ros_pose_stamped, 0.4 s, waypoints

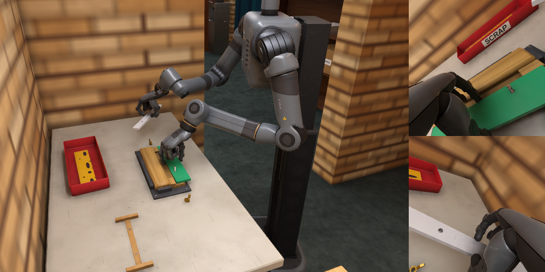R 540 -72 100, 4 0 -100, 90 -44 4, 12, tips 17 27 108, 26 65 109, 6 45 63, -14 43 56. L 416 202 36, 1 2 -100, -87 -50 -2, 32, tips 17 -12 124, 26 -76 125, 6 -45 64, -14 -43 57. Base. Camera 311 1267 696, -2 -89 -46, -100 2 0
right_pose: {position: {x: 0.5399, y: -0.0719, z: 0.0998}, orientation: {x: 0.848, y: 0.530, z: 0.017, w: 0.012}}
right_gripper: {position: 0.0115}
right_thumb: {thumb_x: 0.0167, thumb_y: 0.0270, thumb_z: 0.1078}
right_index: {index_x: 0.0256, index_y: 0.0649, index_z: 0.1095}
right_middle: {middle_x: 0.0056, middle_y: 0.0451, middle_z: 0.0631}
right_ring: {ring_x: -0.0136, ring_y: 0.0430, ring_z: 0.0560}
left_pose: {position: {x: 0.4162, y: 0.2022, z: 0.0364}, orientation: {x: -0.865, y: 0.502, z: 0.002, w: 0.010}}
left_gripper: {position: 0.0318}
left_thumb: {thumb_x: 0.0168, thumb_y: -0.0120, thumb_z: 0.1238}
left_index: {index_x: 0.0262, index_y: -0.0759, index_z: 0.1248}
left_middle: {middle_x: 0.0056, middle_y: -0.0447, middle_z: 0.0638}
left_ring: {ring_x: -0.0135, ring_y: -0.0428, ring_z: 0.0567}
base: {forward: 0.0000, left: 0.0000, turn_left: 0.000}

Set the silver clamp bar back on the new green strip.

right_pose: {position: {x: 0.5398, y: -0.0718, z: 0.1003}, orientation: {x: 0.848, y: 0.530, z: 0.018, w: 0.012}}
right_gripper: {position: 0.0000}
right_thumb: {thumb_x: 0.0195, thumb_y: 0.0416, thumb_z: 0.1010}
right_index: {index_x: 0.0246, index_y: 0.0510, index_z: 0.1023}
right_middle: {middle_x: 0.0056, middle_y: 0.0451, middle_z: 0.0630}
right_ring: {ring_x: -0.0135, ring_y: 0.0431, ring_z: 0.0559}
left_pose: {position: {x: 0.4160, y: 0.2022, z: 0.0371}, orientation: {x: -0.865, y: 0.502, z: 0.002, w: 0.010}}
left_gripper: {position: 0.0382}
left_thumb: {thumb_x: 0.0163, thumb_y: -0.0068, thumb_z: 0.1238}
left_index: {index_x: 0.0264, index_y: -0.0808, index_z: 0.1249}
left_middle: {middle_x: 0.0056, middle_y: -0.0448, middle_z: 0.0639}
left_ring: {ring_x: -0.0136, ring_y: -0.0418, ring_z: 0.0567}
